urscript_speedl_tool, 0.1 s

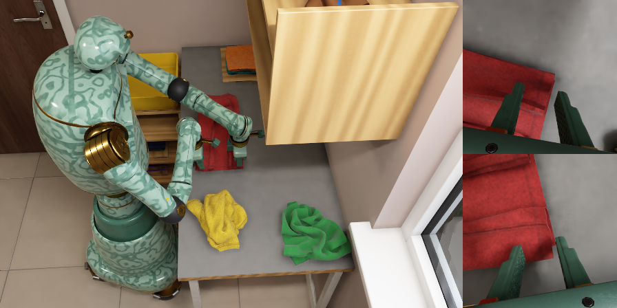R -117 1344 1034, 16 98 8, 6 7 -100, 37. L 27 1343 1045, -1 100 8, 5 8 -100, 37. Base. Camera 2193, 0 78 62, 100 0 0

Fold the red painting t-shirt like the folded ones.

speedl(in_tool([-0.011, 0.011, 0.070, 0.00, 0.00, 0.00]), a=5) # right
rq_move(169) # right
speedl(in_tool([-0.002, 0.007, 0.071, 0.00, 0.00, 0.00]), a=5) # left
rq_move(170) # left
set_base([0.000, 0.000, 0.00])
